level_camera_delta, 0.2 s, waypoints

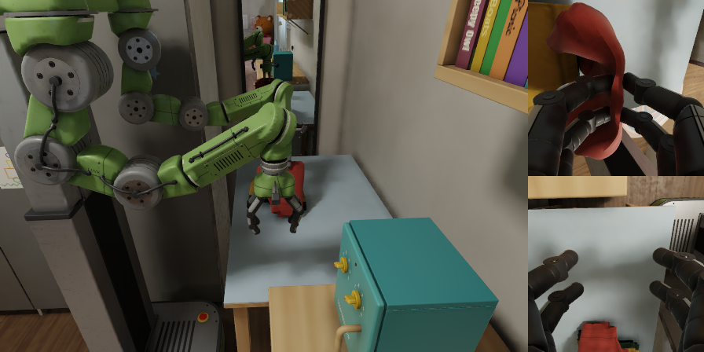R 14 468 612, -1 100 0, -100 -1 -3, 70, tips 18 -43 147, 18 43 147, -18 43 147, -18 -43 147. L 53 487 971, 1 88 -47, 4 -47 -88, 2, tips 19 11 145, 18 -7 143, -18 -9 145, -18 8 144. Base. Camera 1444, -1 48 88, 100 2 0

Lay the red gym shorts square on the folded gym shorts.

R500500500500500500501t500500500i500500500m500500500r500500500 L500509514497501500498t499471481i500537472m500541469r500461471 B500500500
